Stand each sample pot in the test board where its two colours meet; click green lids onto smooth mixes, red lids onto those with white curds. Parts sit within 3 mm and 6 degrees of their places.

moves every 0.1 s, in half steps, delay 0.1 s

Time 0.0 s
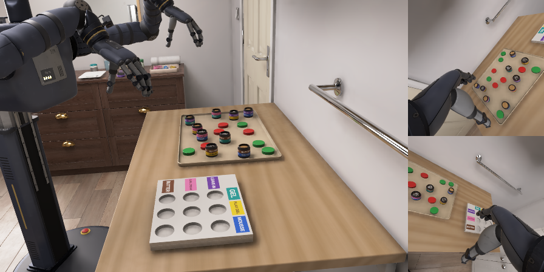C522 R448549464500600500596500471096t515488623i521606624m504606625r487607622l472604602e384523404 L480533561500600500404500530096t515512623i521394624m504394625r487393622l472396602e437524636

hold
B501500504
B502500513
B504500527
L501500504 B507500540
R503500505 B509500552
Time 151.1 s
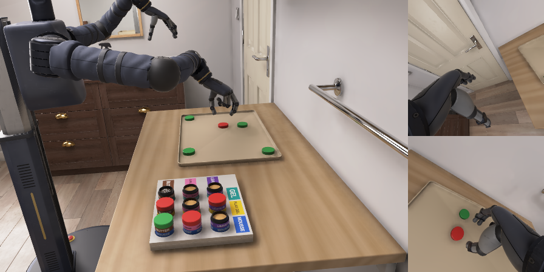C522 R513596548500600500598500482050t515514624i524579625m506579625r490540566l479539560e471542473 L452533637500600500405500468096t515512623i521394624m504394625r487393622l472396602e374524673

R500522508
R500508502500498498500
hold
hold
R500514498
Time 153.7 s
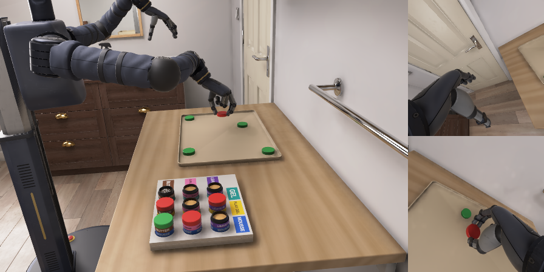C522 R510592539500600500597500477033t515524624i524572625m506572625r491541557l479540552e470540464 L452533637500600500405500468096t515512623i521394624m504394625r487393622l472396602e374525673

R468488402500512500500i499492499r499501499l500501499
R467496398500512500500t501520495i498489498m500490497
R467500398500512502500t502524493i498487497m500488496r500501499l500501499
R465502395500512502500t502525493r500502499
R465502395500512502500t502526492i499486496m500487496
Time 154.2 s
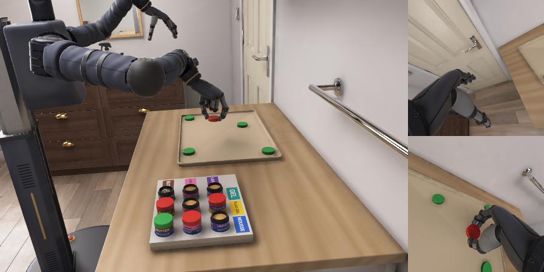C522 R501590511500600501594500466033t515524624i523571625m506571625r490542556l478542551e459537440 L452533637500600500405500468096t515512623i521394624m504394625r487393622l472396602e374525673

R467500398500512502500t502525493i499486497
R467500398500512500500
R467500398500512500500
R465500397498512501500t502522494i498489497m500490497
R467500398498510501500t502519495i498490497m501491497
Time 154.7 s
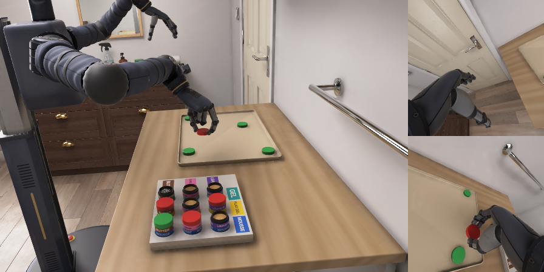C522 R493590486500600501590500457032t515523624i524570625m506571625r490543556l478542551e439533419 L452533637500600500405500468096t515512623i521394624m504394625r487393622l472396602e374525673

R467502398500512500500t502517496i498491498m501492498
R467500398500512500500
R467498398500512502500
R467500398500512502500t501518496
R465500397500512500500e393474473
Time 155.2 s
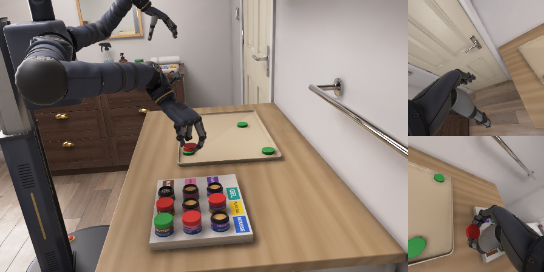C522 R483590455500600500584501446033t515523624i524571625m507571625r490543556l478542551e412526406 L452533637500600500405500468096t515512623i521394624m504394625r487393622l472396602e374525673

R465500397500512500500e395476482
R467500398500512500500e402478489
R466504400498512500500
R469504404498512500500t502517496i499491498
R476508427500512500500
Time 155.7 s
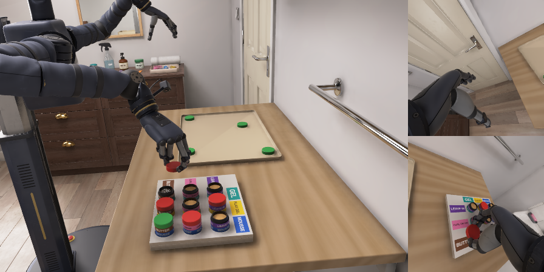C522 R475591430500600500578500438033t515523624i524571625m507571625r490543556l478542551e387519404 L452533637500600500405500468096t515512623i521394624m504394625r487393622l472396602e373524673

R484510453500512500500
R493508478
hold
hold
hold
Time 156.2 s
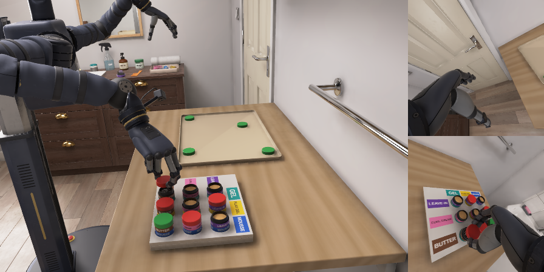C522 R472593421500600500574500433033t515523624i524571625m507571625r490543556l478542551e384518404 L452533637500600500405500468096t515512623i521394624m504394625r487393622l472396602e373524673

hold
R500510500
R500518500
R502520500
R500516500
R500514500
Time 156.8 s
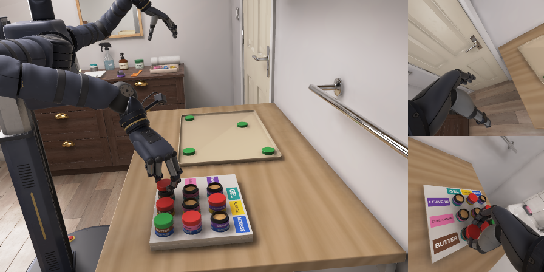C522 R472597421500600500574500433033t515523624i524571625m507571625r490543556l478542551e386518404 L452533637500600500405500468096t515512623i521394624m504394625r487393622l472396602e373524673

R500510500t502516496i498492498
R500508500
R500506500
Rt502519496i499490498e498508500
Rt502521495m499490497
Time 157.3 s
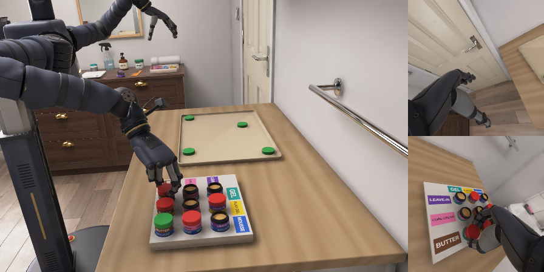C522 R472598421500600500574500433033t516523624i524571625m507571625r490543556l478542551e386519404 L452533637500600500405500468096t515512623i521394624m504394625r487393622l472396602e373524673

Ri499489498
Rt502520495
Rt501515497i499492498m500493498
Rt500505499i499497499m500498499
Rt500499500i500501500m500501500
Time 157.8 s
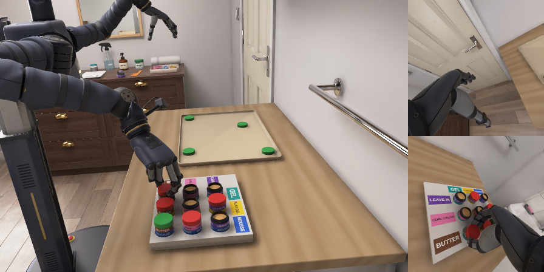C522 R472598421500600500574500433034t516523625i524571625m506571625r490543556l478542551e386520404 L452533637500600500405500468096t515512623i521394624m504394625r487393622l472396602e374524673

Rt500498500i500502500m500502500
Rt500497500i500503500m500503500
Rt500497500i500504500m500504500
Rt500493500i500506500m500506500r500498504l500498504
Rt499495500r500499503l500499503
Rm501502500r500498506l501498506
Rr500499504
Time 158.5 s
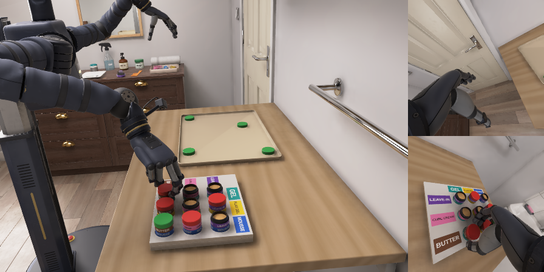C522 R472598421500600500574500433049t515515625i524579625m506579625r490542559l478540554e386520404 L452533637500600500405500468096t515512623i521394624m504394625r487393622l472396602e374524673

Rr500500504l500500503
Rr500500502l500500502
R500498500r500500502
R500494500r500500502
R500490500r500500502l501500501
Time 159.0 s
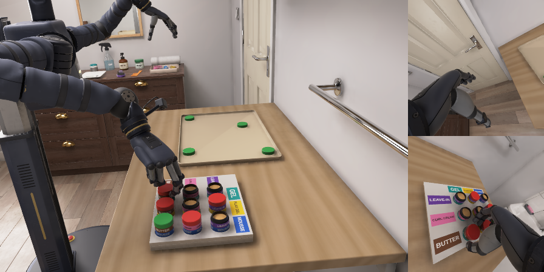C522 R472598421500600500574500433050t515514625i524579625m507579625r490541565l478539559e386519404 L452533637500600500405500468096t515512623i521394624m504394625r487393622l472396602e374524673

R500484498r500499501
R503480497r500499501
R511482488497500497500
R522488478494500492500
R526496477494500492500
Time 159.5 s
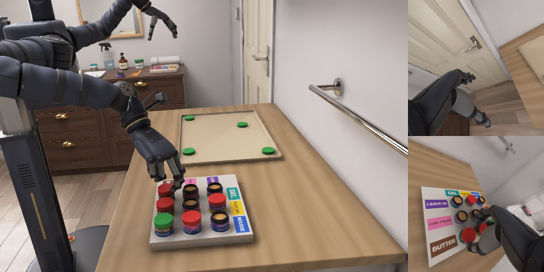C522 R475594418502600498574497433050t515514625i524579625m507579625r490540566l479539559e385519404 L452533637500600500405500468096t515512623i521394624m504394625r487393622l472396602e374524673

R523502481494500492500
R513506489
R505506495
R500508498
R500510500
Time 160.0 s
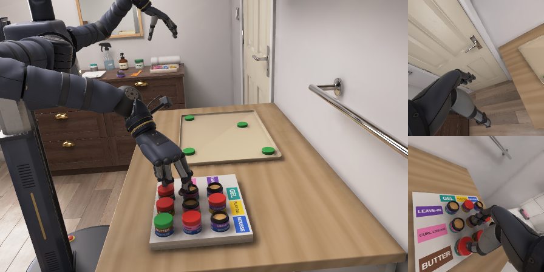C522 R478595415506600495574492433050t515514625i524579625m507579625r490540566l479539559e387519404 L452533637500600500405500468096t515512623i521394624m504394625r487393622l472396602e374524673

R500514500
R500522500
R500530498
R499538498t501499500
R499540496
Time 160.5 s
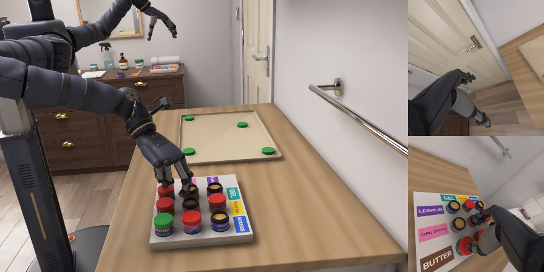C522 R478596416506600496574493433048t513516623i524579625m507579625r490540566l479539559e388519404 L451533638500600500405500468096t515512623i521394624m504394625r487393622l472396602e373524673

Rt503498501
hold
Rt504496502
R501534494
R501518494t504495503e502512500
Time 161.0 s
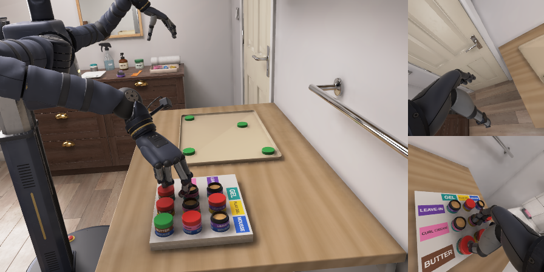C522 R478596416505600497574494433048t513516623i524579625m507579625r490540566l479539559e389519404 L451533638500600500405500468096t515512623i521394624m504394625r487393622l472396602e373525673

R501502496t505495503
R505492505497498497500
R511484523497494497500t503496501
R520480554496490499500t500500499
R530484581498488500500t498502499
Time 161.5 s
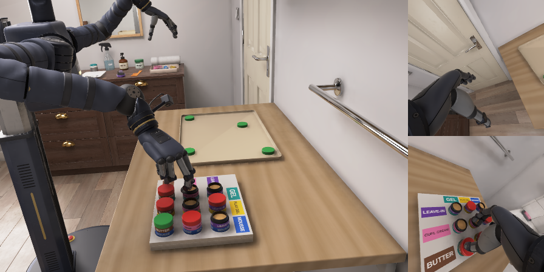C522 R480593421505600496577493436052t518512626i524579625m507579625r490540566l479539559e390521404 L452533637500600500405500468096t515512623i521394624m504394625r487393622l472396602e374525673

R540494594500490500500t497502499
R543500598501490502500
R542500600501488502500
R542500600500488500500
R542500602500490500500
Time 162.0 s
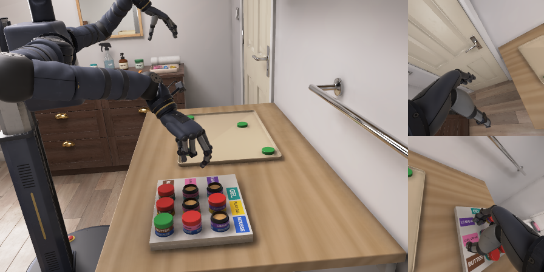C522 R491592448505600496583494445050t515514625i524579625m507579625r490540566l479539559e413527406 L452533637500600500405500468096t515512623i521394624m504394625r487393622l472396602e374525673

R542500602501490502500
R542500600501488502500e594520538
R540500600501488502500e591514548
R540498600500490500500
R540500602500490500500
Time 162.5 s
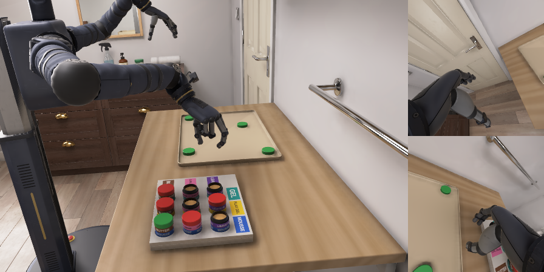C522 R503592478504600497589496454050t515514625i524579625m507579625r490540566l479539559e439533418 L452533637500600500405500468096t515512623i521394624m504394625r487393622l472396602e373524673

R542500602502488500500
R542500600502488500500
R542500600502488500500
R540500600500490500500
R540498600500490500500
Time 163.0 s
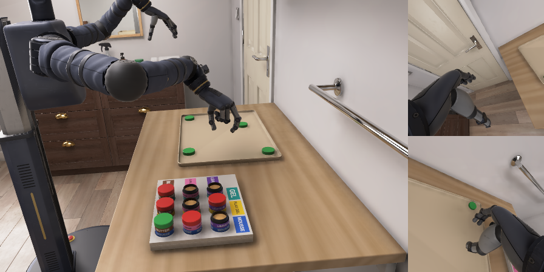C522 R514592503503600498593497463050t515514625i524579625m507579625r490540566l479539559e458537438 L452533637500600500405500468096t515512623i521394624m504394625r487393622l472396602e374524673

R542498600502488500500
R542500600502488500500
R540500600502488500500
R540502600502490500500
R540504600500490500500
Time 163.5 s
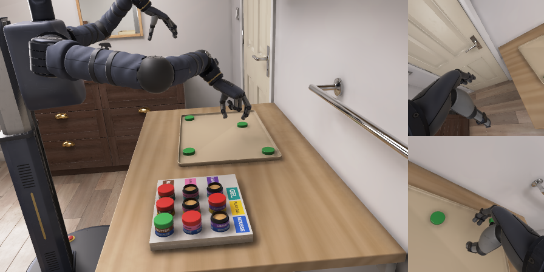C522 R525592531501600500596499473050t515514625i524579625m507579625r490540566l479539559e470539462 L452533637500600500405500468096t515512623i521394624m504394625r487393622l472396602e374524673

R536516591500488500500
R531526577502488500500
R522534548502490500500
R511534523502490500500
R503522505
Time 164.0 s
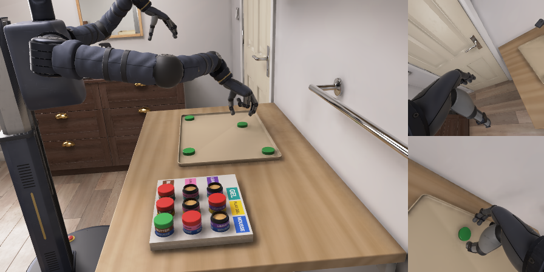C522 R532600549499600500599501484050t515514625i524579625m507579625r490540566l479539559e472542479 L452533637500600500405500468096t515512623i521394624m504394625r487393622l472396602e374524673

R500508498500498498500
hold
hold
R500516500
R500530500
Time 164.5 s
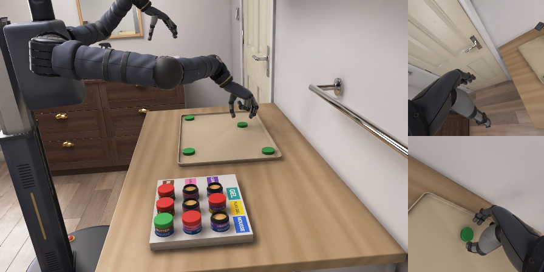C522 R532602548500600500599500484050t515514625i524579625m507579625r490540566l479539559e472543479 L452533637500600500405500468096t515512623i521394624m504394625r487393622l472396602e373524673

R499534498
R499530498
R500522500
R500512500
R500506500
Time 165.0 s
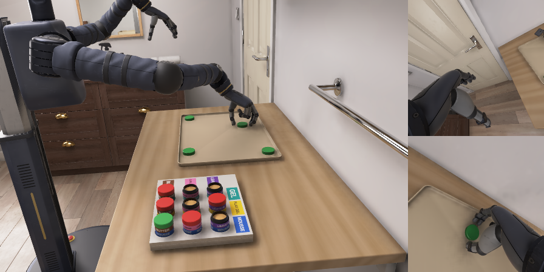C522 R532608548500600500599500484050t515514625i524579625m507579625r490540566l479539559e471546480 L452533637500600500405500468096t515512623i521394624m504394625r487393622l472396602e373524673

hold
Rt500501500
hold
Rt500504500i499496500m500496500
Rt500511500i499495500m500495500
Ri500495500m500495500
Rt500505499i500495500m500495500
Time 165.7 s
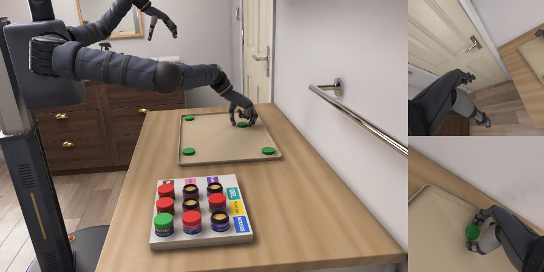C522 R532608548500600500599500484038t515521625i524574625m507574625r490540566l479539559e471546480 L452533637500600500405500468096t515512623i521394624m504394625r487393622l472396602e373524673

Rt500505499i500495500m500495500
Rt501510498i500496499m500496499r500500499
Rt503528492i499489497m499490496r500500497l500500498
Rt505542483i498482495m499483493
R500498500t504537486m499484494r500500497l501500497
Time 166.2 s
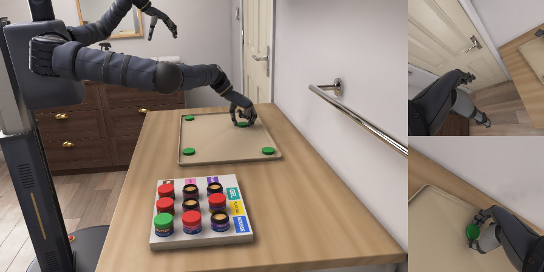C522 R532608548500600500599500484032t515524624i524572625m506571625r490540564l479539558e471546480 L452533637500600500405500468096t515512623i521394624m504394625r487393622l472396602e373524673

R500480500t503533488i498483495r500500497
R499460496500502500500t502528491i498484496m500486495r500500497l501501498
R497440485500506500500t501522494i498488498m501490497r500500497l500500498
R495432470500510500500t501519495i498490498m501491497r500500497l500500498
R490440448500510500500t501517496i498491498m500492498l500500498
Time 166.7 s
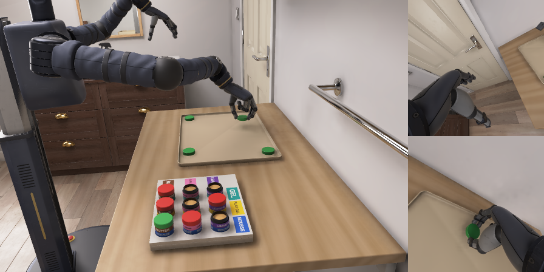C522 R531597545501600500598500480033t515523624i524572625m506571625r490540560l479539554e472541476 L452533637500600500405500468096t515512623i521394624m504394625r487393622l472396602e373524673

R486456427500510502500t501515496i499492498m500494498r500501497l500501498
R483474408500510502500l500501498
R481488397500510500500t501519495i499490498m500492497
R480496395500510500500t502524493i498487497m500489496r499501499l500501499
R480498395500510502500t502528491i498485496m500487495r499502499
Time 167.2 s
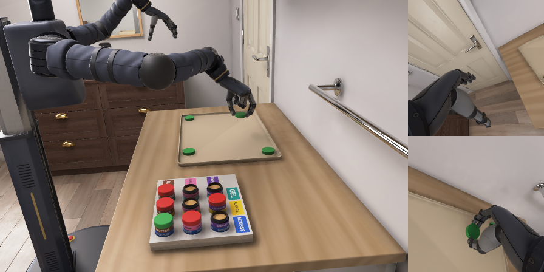C522 R527590520501600500596499470033t515524624i524572625m506571625r490541557l478541552e467537454 L452533637500600500405500468096t515512623i521394624m504394625r487393622l472396602e373524673

R480500395500508502500m500487496l500501499
R480502395500508500500
R480502393500510500500r500501500
R480500393500510502500
R480498395500510502500t503525493i498487497m500488496
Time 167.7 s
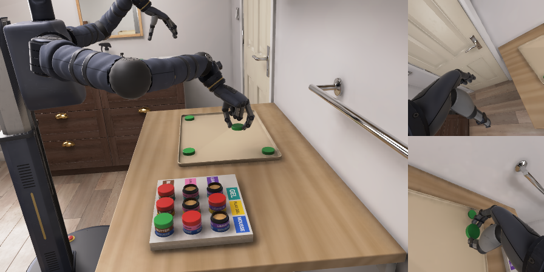C522 R521590488500600500592500461033t514524624i524571625m506571625r490543556l478542551e454535432 L452533637500600500405500468096t515512623i521394624m504394625r487393622l472396602e373524673

R480500395500510500500t502524493i498488497m500489496
R480500395500510500500t502523494m499490497
R480500395500510502500t502521494i498489497
R482500393500510502500t502520495i498490498m500491497
R482500393500510500500
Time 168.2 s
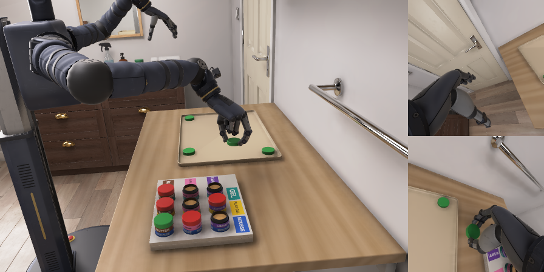C522 R516590462500600500589501454033t514524624i524572625m506571625r490543556l478542551e436532417 L452533637500600500405500468096t515512623i521394624m504394625r487393622l472396602e373524673

R480500395500510500500t502522494i498489497m500490497
R480500395498510500500
R480500395498510500500
R480500395500510500500t503524493i498488497m500489496
R480500395500510500500t503526492i498487497m500488496
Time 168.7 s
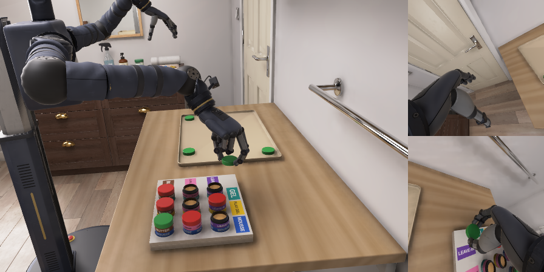C522 R511590433500600500584500446033t515524624i524572625m506571625r490543556l478542551e420528408 L452533637500600500405500468096t515512623i521394624m504394625r487393622l472396602e373524673

R480500393500510500500i498486497
R480500395500510500500t502527492e454492485
R480500395500510500500e460498488
R481502397500510498500
R482504403500510500500t502525493i499487497
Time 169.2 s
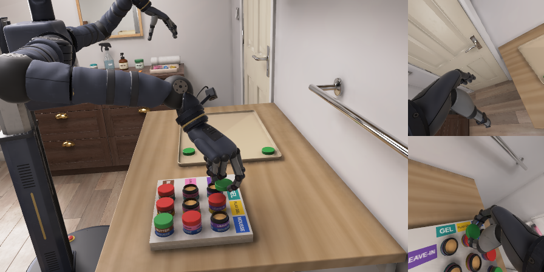C522 R506591404500600501578500438033t515524624i523572625m506571625r490543556l478542551e408525405 L452533637500600500405500468096t515512623i521394624m504394625r487393622l472396602e374524673

R485508425498510500500t502524493m500489497
R491510453498508500500t501523494i498488497m500490497
R495506476500506500500t501522494
R499502494t501521494
Ri499489497m500491497
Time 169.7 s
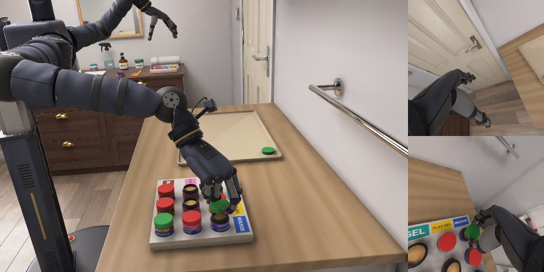C522 R504592392500600501574500433033t514524624i523572625m506571625r490543556l478542551e406525405 L452533637500600500405500468096t515512623i521394624m504394625r487393622l472396602e374524673

hold
R500502502t502522494i499488498m500490497
R498510501t502523493i498487497m500489496
R498518501498500500500t502524493
R500520502t502523494
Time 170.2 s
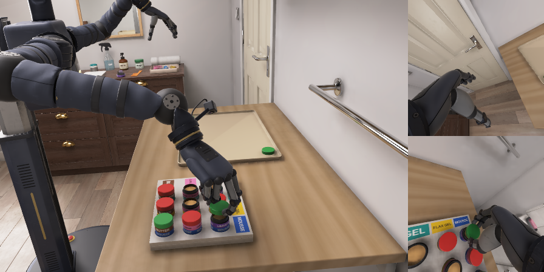C522 R503595393500600500574500433033t514524624i524572625m506571625r490543556l478542551e406525405 L452533637500600500405500468096t515512623i521394624m504394625r487393622l472396602e374524673

R500516502i498488497m500490497
R500512500
R500510500
R500508502t502522494
R500506502
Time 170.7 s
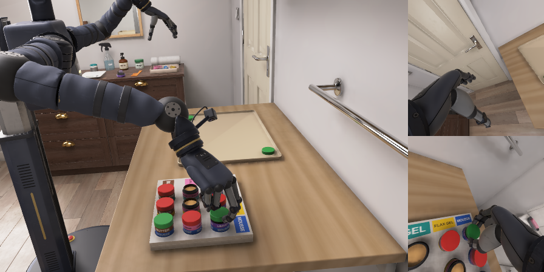C522 R503598393500600500574500433033t514523624i523572625m506571625r490543556l478542551e407525405 L452533637500600500405500468096t515512623i521394624m504394625r487393622l472396602e374524673

hold
Rt501521494i499489497m501491497
R500500500
hold
Rt501516496i499492498m500493498
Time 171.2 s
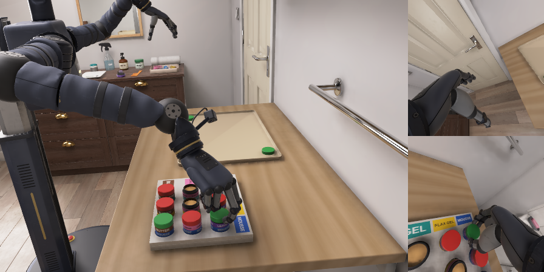C522 R503598393500600500574500433033t514523624i524572625m507571625r490543556l478542551e408525405 L452533637500600500405500468096t515512623i521394624m504394625r487393622l472396602e374524673

Rt501506499i499497499m500497499
Rt500499500i500501500m500501500
Rt500498500i500502500m500502500
Rt500497500i500503500m500503500
Rt500496500i500504500m500504500
Rt501493500i500506500m500506500r500499502l500498504
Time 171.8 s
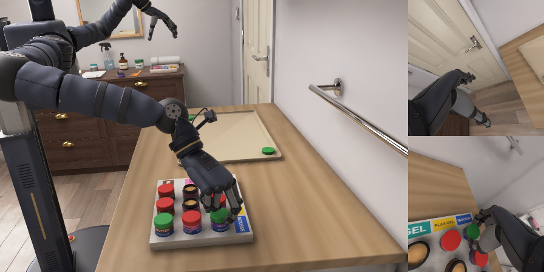C522 R503598393500600500574500433041t514519624i524576625m507575625r490543556l478542551e408525405 L452533637500600500405500468096t515512623i521394624m504394625r487393622l472396602e374524673

Ri500503500m500504500r500498506l500499503
Rt501497500r500499504l501498506
Rl501500503
Rr500500502l500500503
Rl500500502
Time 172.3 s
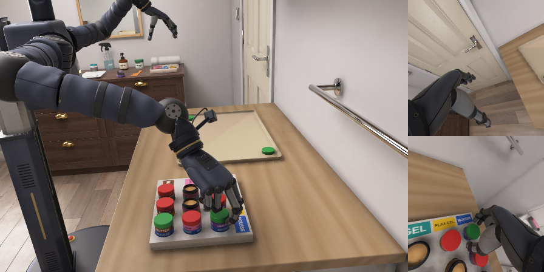C522 R503598393500600500574500433050t515514624i524579625m507579625r490541562l478540558e408525405 L452533637500600500405500468096t515512623i521394624m504394625r487393622l472396602e374524673

R500498500i500500501r500500502
R500494500r500500502
R500490500r500500502l501500501
R500484500
R503480497r500500501
R511482486499500498500r500499501
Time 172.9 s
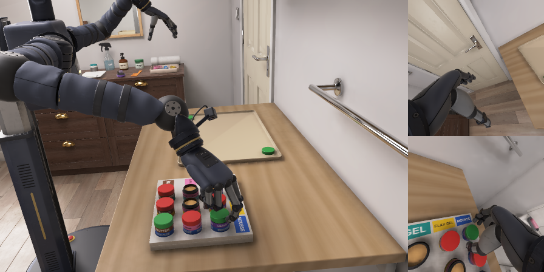C522 R503596393500600500574500433050t515514624i524579626m507579625r490541565l479540559e407525405 L452533637500600500405500468096t515512623i521394624m504394625r487393622l472396602e374524673

R522486478495500495500
R526494477492500492500r500499501
R523502479492500492500
R513508487
R503508495
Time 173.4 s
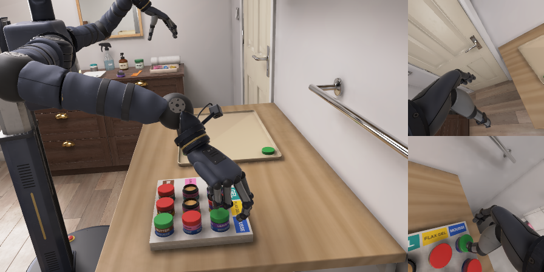C522 R509594387505600495574492433050t515514624i524579626m507579625r490540566l479540559e410525405 L452533637500600500405500468096t515512623i521394624m504394625r487393622l472396602e374524673

R500508500
R500508500
R500514500
R500522500
R500530500t501500500
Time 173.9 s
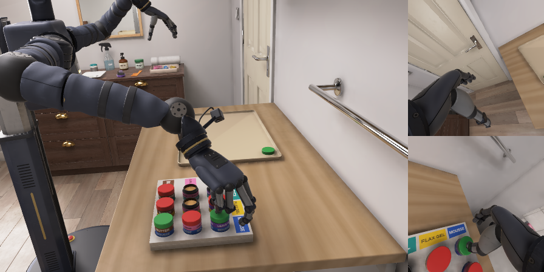C522 R509595387506600495574492433050t514514624i524579626m507579625r490540566l479540559e411526406 L452533637500600500405500468096t515512623i521394624m504394625r487393622l472396602e374524673

R500538498
R501540496t502499501
Rt503498501
Rt503497502
Rt504496502
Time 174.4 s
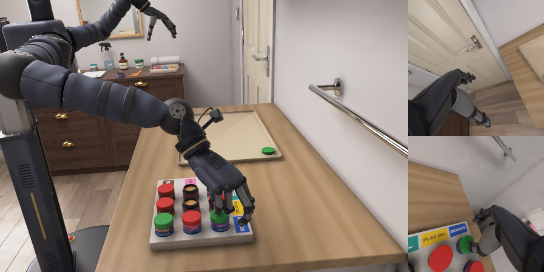C522 R509596388506600496574493433047t513517623i524579626m507579625r490540566l479540559e412526406 L451533638500600500405500468096t515512623i521394624m504394625r487393622l472396602e373524673

R501534494t504496502
R501520494t505495502
R503502497
R500492508t504494501
R496484528499504498500
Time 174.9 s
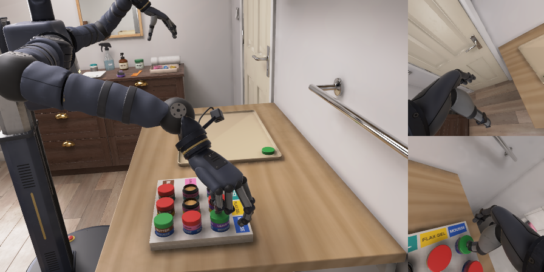C522 R509595388505600496574494433051t517513625i524579626m507579625r490540566l479540559e410525405 L452533636500600500405500468096t515512623i521394624m504394625r487393622l472396602e374525673

R484480558499506498500t501498500e487502495
R478484585500506500500t498502500e488504497
R475492599501506502500t497503499
R474500603501506502500
R475502607501506502500
